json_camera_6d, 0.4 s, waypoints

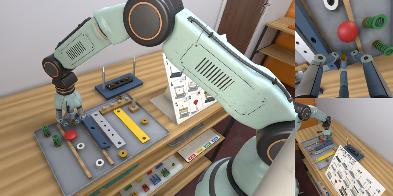R -287 88 766, -9 76 64, -97 -21 12, 14, tips 0 -15 146, 12 7 147, -14 8 146. Base. Camera 612, 9 -76 -64
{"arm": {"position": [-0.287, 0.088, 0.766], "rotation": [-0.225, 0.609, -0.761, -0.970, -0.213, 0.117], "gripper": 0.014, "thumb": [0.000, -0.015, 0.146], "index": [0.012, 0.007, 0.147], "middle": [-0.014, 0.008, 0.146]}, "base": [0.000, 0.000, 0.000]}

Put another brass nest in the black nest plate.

{"arm": {"position": [-0.257, 0.028, 0.740], "rotation": [-0.154, 0.623, -0.767, -0.984, -0.170, 0.060], "gripper": 0.000, "thumb": [0.000, -0.010, 0.144], "index": [0.006, 0.004, 0.143], "middle": [-0.008, 0.005, 0.143]}, "base": [0.000, 0.000, 0.000]}
